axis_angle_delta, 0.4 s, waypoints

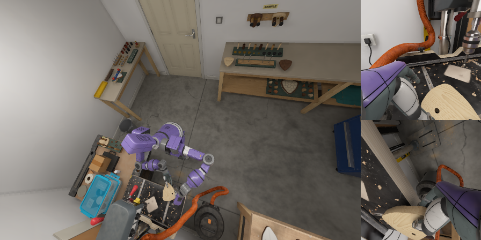R 419 189 206, 82 56 9, 7 5 -100, 13, tips 17 29 124, 23 57 126, 4 57 125, -12 57 121. L 476 289 276, 12 -51 -85, -99 -10 -8, 56, tips 16 2 125, 15 -96 126, 6 -43 74, -10 -40 66. Base. Camera 180 548 1553, -30 -31 -90, -30 93 -21

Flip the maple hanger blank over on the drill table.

right position: 0.0 0.0 -1.0; rotation: 0.05 0.32 0.95 0.4; gripper: 0.0; thumb: 0.0 0.9 -0.2; index: -0.1 -0.6 -0.2; middle: 0.0 -0.2 -0.1; ring: 0.0 -0.1 0.0
left position: -0.5 -0.7 -3.7; rotation: -0.97 0.24 0.00 11.6; gripper: 5.6; index: 0.0 0.0 0.0; middle: 0.0 0.0 0.0; ring: 0.0 0.0 0.0
base: 0.0 0.0 0.0
